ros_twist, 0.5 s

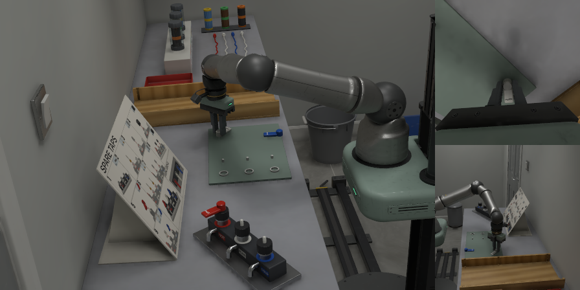R 500 -277 829, 0 0 -100, 74 -67 0, 21. Base. Camera 488 1516 1710, 1 -89 -46, -100 3 -8

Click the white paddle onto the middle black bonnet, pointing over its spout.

twist: {linear: {x: -0.008, y: 0.139, z: 0.072}, angular: {x: 0.00, y: -0.01, z: 0.62}}
gripper: {position: 0.000}
cmd_vel: {linear: {x: 0.000, y: 0.000}, angular: {z: 0.000}}
